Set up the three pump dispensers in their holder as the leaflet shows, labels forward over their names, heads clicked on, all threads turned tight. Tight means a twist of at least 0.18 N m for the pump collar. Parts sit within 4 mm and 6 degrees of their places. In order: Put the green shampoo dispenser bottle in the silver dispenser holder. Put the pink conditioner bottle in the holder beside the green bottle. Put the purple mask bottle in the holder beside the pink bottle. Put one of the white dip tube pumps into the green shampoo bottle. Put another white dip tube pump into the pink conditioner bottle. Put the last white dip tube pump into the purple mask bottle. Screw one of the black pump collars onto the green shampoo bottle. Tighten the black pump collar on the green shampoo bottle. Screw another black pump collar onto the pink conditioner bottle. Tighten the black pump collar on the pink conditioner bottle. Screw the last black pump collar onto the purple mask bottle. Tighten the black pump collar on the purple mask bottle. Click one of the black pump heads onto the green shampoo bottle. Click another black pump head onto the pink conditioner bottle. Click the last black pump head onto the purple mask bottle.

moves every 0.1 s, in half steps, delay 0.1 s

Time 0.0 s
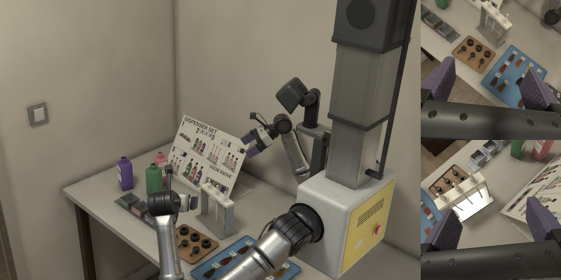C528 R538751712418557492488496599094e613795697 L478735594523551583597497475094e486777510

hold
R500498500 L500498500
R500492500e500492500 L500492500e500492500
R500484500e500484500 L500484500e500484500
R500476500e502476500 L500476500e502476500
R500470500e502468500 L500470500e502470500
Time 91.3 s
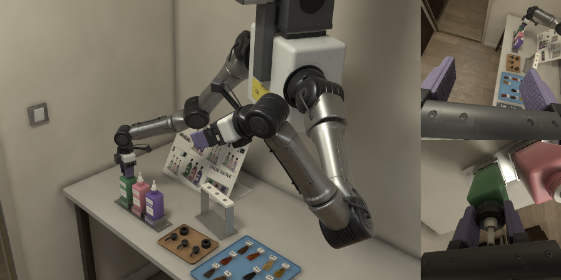C528 R414787718500600500544500410037e489709708 L500633514436551557565497576094e579675485

R500500500500574500500
R500500500500596500500
R500500500500606500500
R500500500500608500500
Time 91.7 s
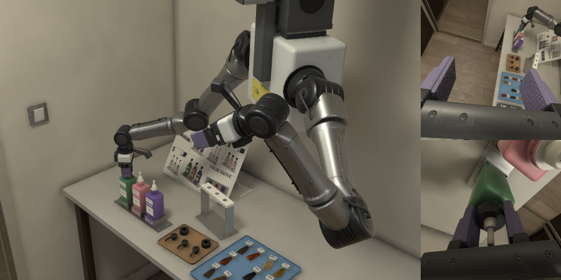C528 R414787718500600500479500402037e489711704 L500633514436551557565497576094e579675485

R500500498500610500500
R500500498500608500500
R500500500500608500500
R500500500500608500500
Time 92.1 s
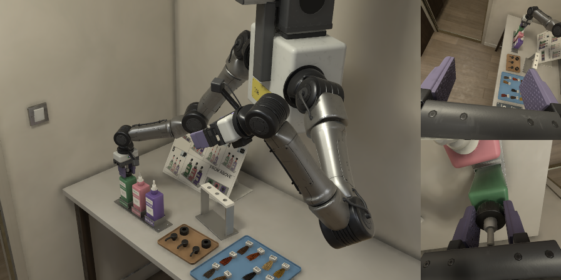C528 R414787718500600500414500450037e489712699 L500633514436551557565497576094e579675485

R500500500500608500500
R500500498500608500500
R500500498500608500500
R500500498498608500500
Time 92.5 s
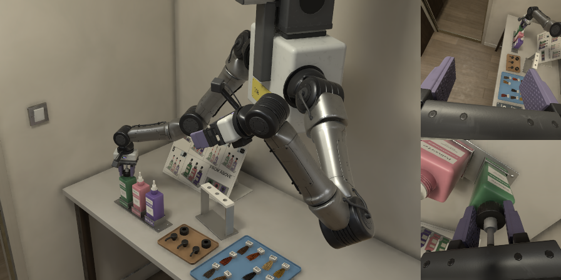C528 R414787718500600501404499529037e487712693 L500633514436551557565497576094e579675485

R500500500498608500500
R500500500500608500500
R500500498500608500500
R500500498500606500500
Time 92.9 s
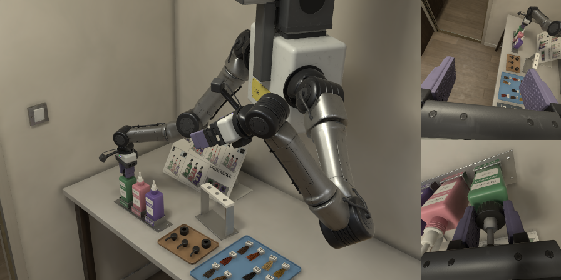C528 R414787718500600501448499585037e485711690 L500633514436551557565497576094e579675485

R500500500498586500500
R500500500498560500500
R500500498500532498500
R500500498
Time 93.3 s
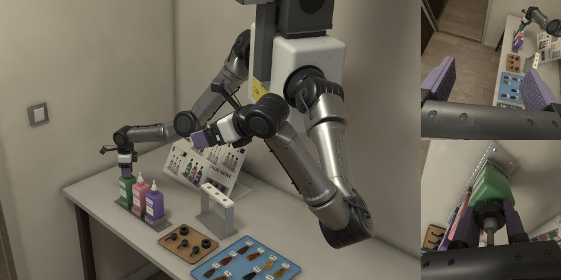C528 R414787718500600501502499600036e483710686 L500633514436551557565497576094e579675485

hold
R502500500498500500500
hold
hold
